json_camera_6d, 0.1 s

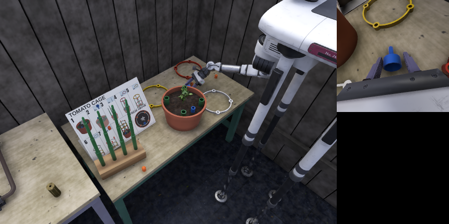R 147 -185 1668, -70 61 37, -28 -71 65, 56. Base. Camera 1153, 0 -67 -74
{"arm": {"position": [0.147, -0.185, 1.668], "rotation": [-0.658, -0.348, -0.667, -0.282, -0.708, 0.647], "gripper": 0.056}, "base": [0.000, 0.000, 0.000]}

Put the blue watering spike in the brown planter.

{"arm": {"position": [0.154, -0.181, 1.669], "rotation": [-0.658, -0.348, -0.667, -0.282, -0.708, 0.647], "gripper": 0.056}, "base": [0.000, 0.000, 0.000]}
